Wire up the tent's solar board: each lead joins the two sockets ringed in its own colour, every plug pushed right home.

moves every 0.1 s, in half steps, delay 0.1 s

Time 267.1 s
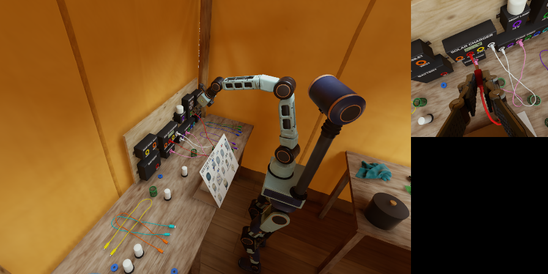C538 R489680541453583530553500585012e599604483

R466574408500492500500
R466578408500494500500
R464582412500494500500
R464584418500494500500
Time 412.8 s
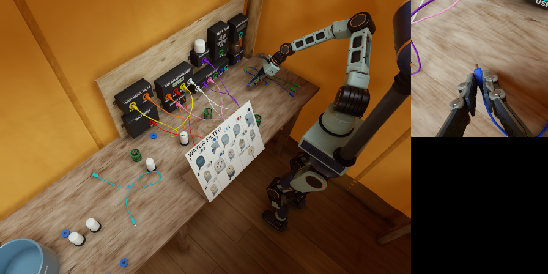C556 R575789544445584501502501600012e673673514

R444500518500564498500
R438496524502562498500e312440444
R434492526502562498500e320462430
R428490532502552498500e342484430
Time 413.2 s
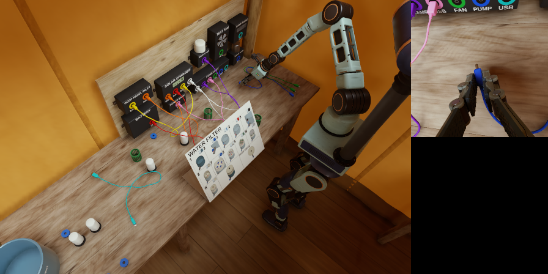C556 R562790547452584526549501587012e636657506

R422496544502528498500e384512454
R426506550502508498500e426532482
R444514542
R464512530
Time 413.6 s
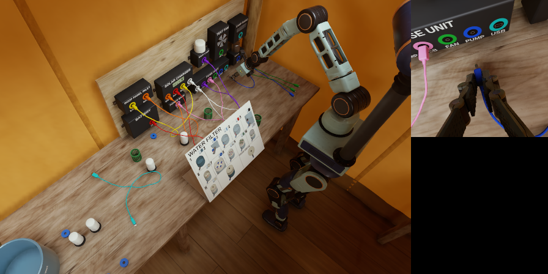C556 R546789556461584537569500572012e611658497

R484508514
hold
hold
R498498510500500502500
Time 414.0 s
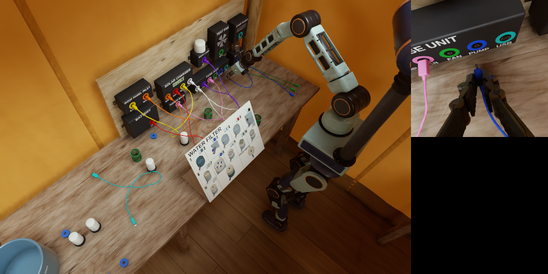C556 R541791560461584538569500572012e607662497

R492498520
R490498524
R490498522502500502500
R490498518
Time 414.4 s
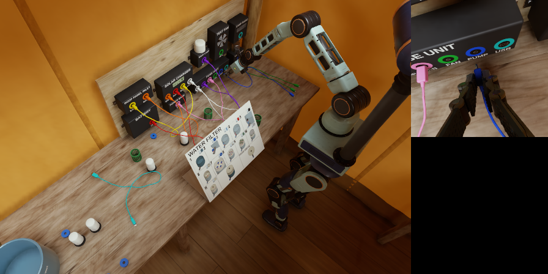C556 R540790564460584538569500572012e608664498

R488500514
R488500510
R490500510
R492500510
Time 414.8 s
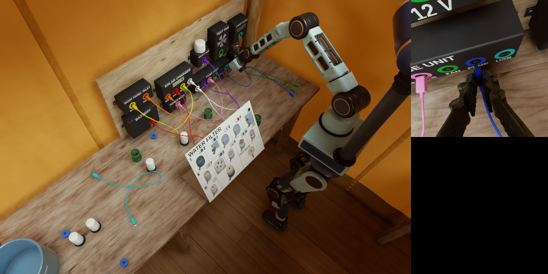C556 R538790567459583538569500572012e607666499

R490500510
R488498510
R486500514
R486500516
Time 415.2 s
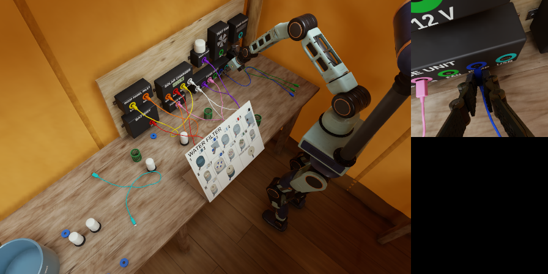C556 R536790568460583538569500572012e606667499

R484500518
R484500516
hold
hold
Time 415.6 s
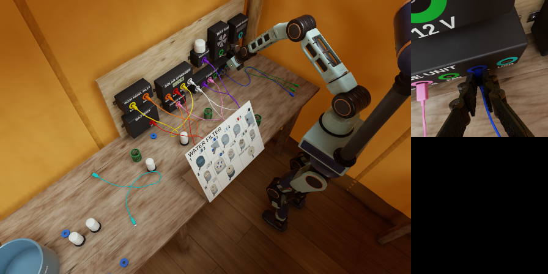C556 R535790569460584537569501572012e605669499

R496500506
R500500500502500502523
R502500500
hold
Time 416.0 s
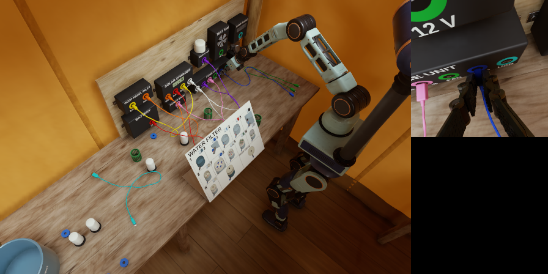C556 R535790569460583538569501572013e605668499

hold
R500500498
hold
R502496498
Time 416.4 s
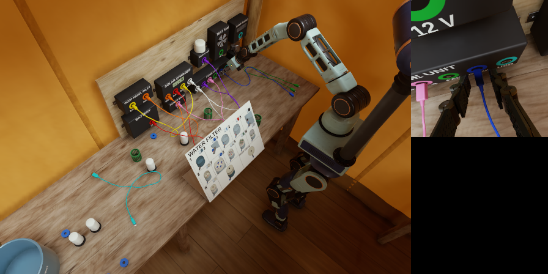C556 R536790569460583538569501572035e605668499

R514480494
R530462488500502500500
R564458478500514500500
R594470466500528500500
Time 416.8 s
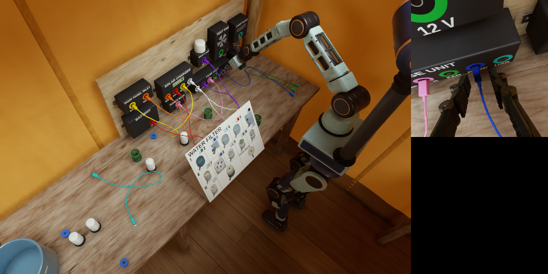C556 R539786568460583539570500572035e608663498

R602482466500548498500
R598490474498566498500
R588494482500574498500
R586496488500576498500
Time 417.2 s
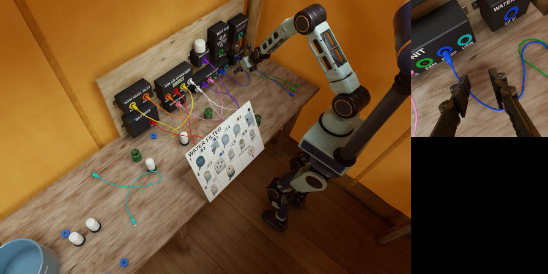C556 R560781561474583549589501545035e604651485

R580496490500578496500
R574494492502578496500
R562490494504576498500
R564492492502576498500
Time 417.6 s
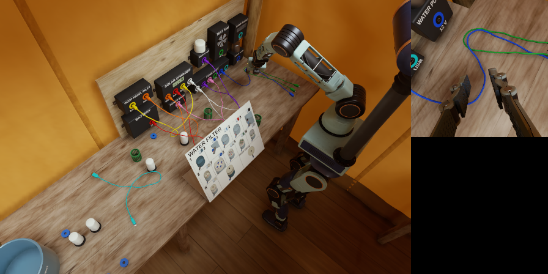C556 R578781558505584554600500490035e579661459

R564496492502576498500
R564498492502574498500
R566500492502574498500
R568502490500574498500
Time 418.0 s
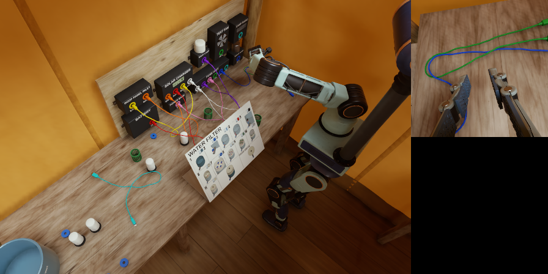C556 R592780557533584543579500439035e566684448

R566502490500574500500
R568500490500574500500
R570502488500574500500e520538574
R568502488500574500500
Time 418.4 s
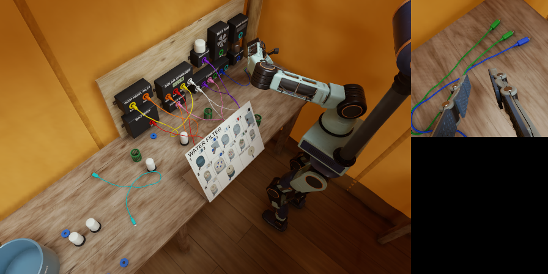C556 R606780555551584519534500406035e567695459

R570502488500576500500
R574504488500574500500
R580512486500574500500
R582522486500572500500e558522586
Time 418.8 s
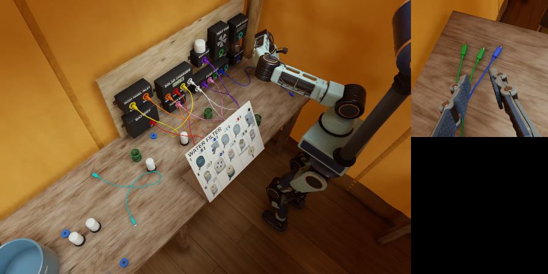C556 R622780552553584488478500402035e574700477

R572544488500566500500e560532580
R558564490500556500500
R532566494500532502500
R510554498502512502500
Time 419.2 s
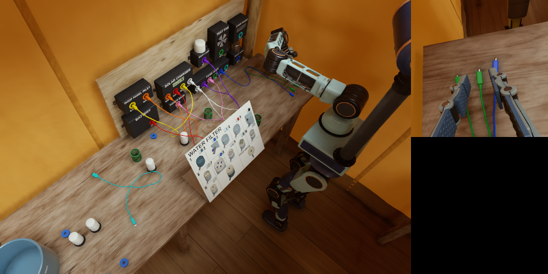C556 R637789550541583464434500424035e587707494

R500530500
hold
R500500502500498500500
hold
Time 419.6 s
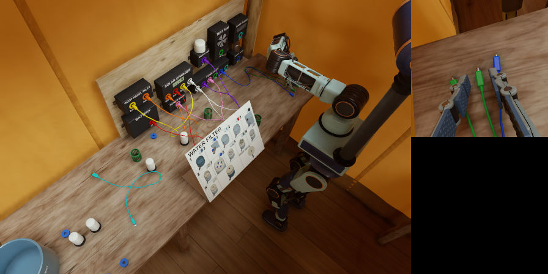C556 R639797550539584462430500428035e590710497

hold
R500500500500500500486
R500504500500502500500
R502506502500506500500
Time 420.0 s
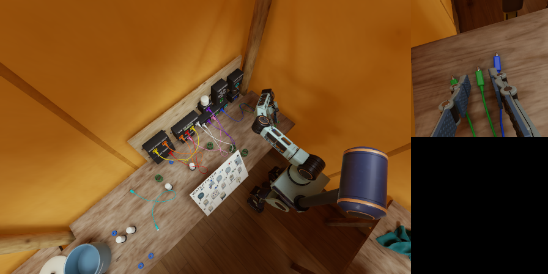C566 R626853439536584459426500433033e574767389

R504508502500508500500
R504508502500506500500
R500510500
R500512500e500514498
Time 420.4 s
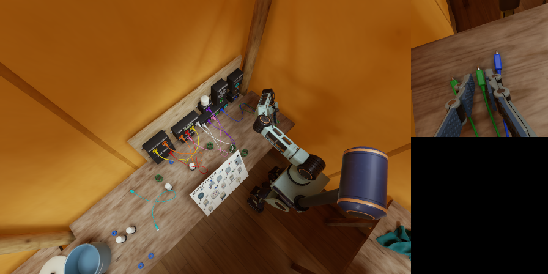C566 R627855439534584458423500436021e576768390

R500512500
R500512500
R500510500
R500510500
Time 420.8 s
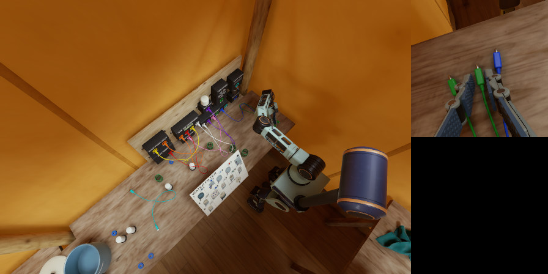C566 R627857439534584458423500436021e576770390

R500512500
R500512500
R500500500
hold
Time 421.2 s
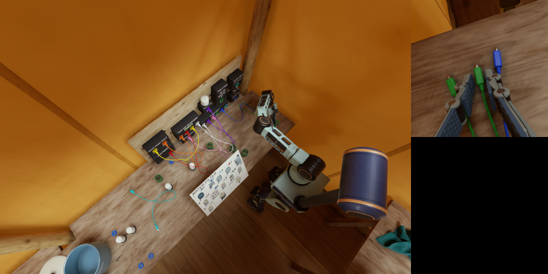C566 R627858439535584458423500436021e577771391

hold
hold
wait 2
R500500500500500500479
hold
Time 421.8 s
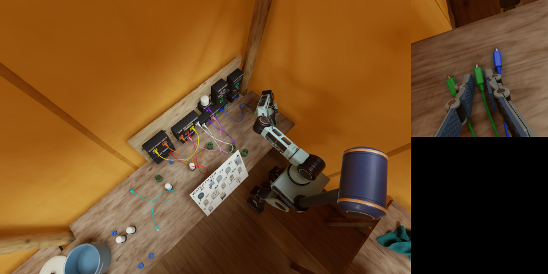C566 R627858439534584458423500436021e577771390

hold
hold
hold
hold
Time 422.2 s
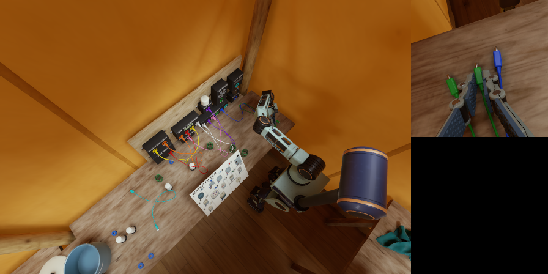C566 R627858439534584458423500436012e577771390

hold
hold
R500478500
R496454500502498500500
R472440502502482500500
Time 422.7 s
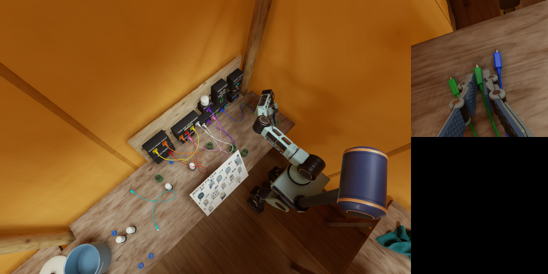C566 R627855439534584458423500436012e576770390

R446440506500462498500
R426460509498444496500e433482436
R419484514498432498500e431498425
R421498514498428498500
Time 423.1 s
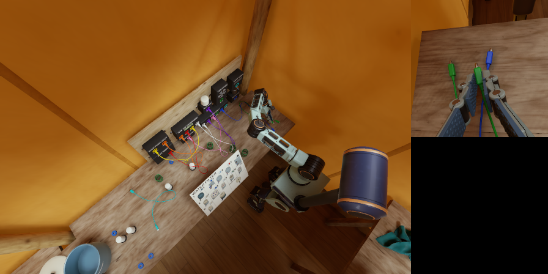C566 R614845440546584471447500415012e565762381

R427498513500428498500
R431498513500428500500
R433500513500428500500
R437500512500430500500e462486418
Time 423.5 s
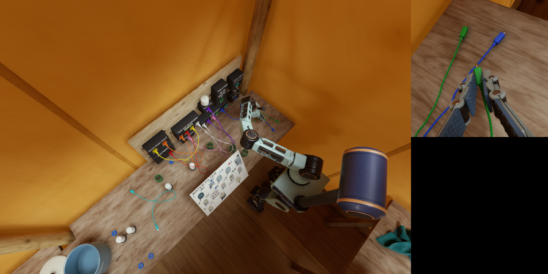C566 R598845443555583500500500400012e552761363

R439498512500428500500
R439500512500428500500
R439500512500428500500
R439500512500428500500
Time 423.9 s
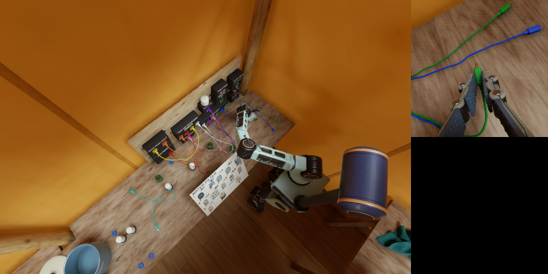C566 R585845445547583529552500414012e546755346

R439500510500428500500
R437502510498428500500
R440504508498430500500
R448506500500430500500
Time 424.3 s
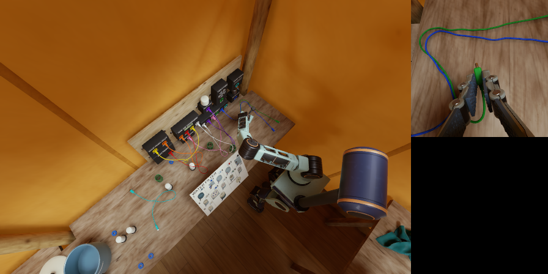C566 R571845447526583549588500453012e546741341

R453506489500432500500
R447500484498432500500
R433494485498428502500
R423490485498426502500
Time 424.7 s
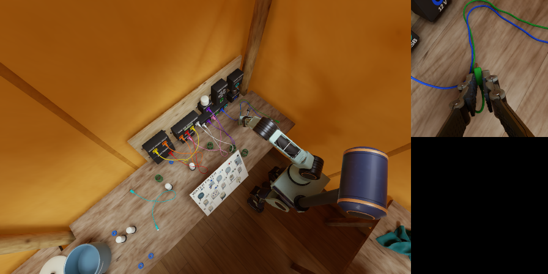C566 R560846445499583556600499503012e563716358

R417488484498426502500
R407492482498426502500
R397494485498428502500
R398502501498452502500
